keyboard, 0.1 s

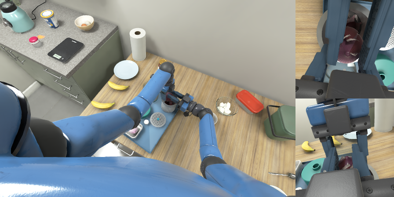R 141 740 450, -79 4 62, 62 0 79, 28. L 119 781 470, 10 99 -7, -62 1 -79, 55. Base. Camera 917, 0 87 49, 100 0 0

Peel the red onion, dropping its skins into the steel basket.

R> r1 x28 L> x10
